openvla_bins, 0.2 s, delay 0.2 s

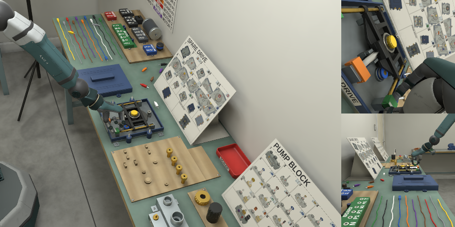R -217 62 1478, 13 92 38, 90 -27 33, 6, tips 15 31 124, 16 59 126, 6 44 68. Base. Camera 1109, 12 -73 -67

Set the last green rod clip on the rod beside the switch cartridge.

128 128 128 128 128 128 0 128 128 128 127 128 129 128 128 128 128 128 128
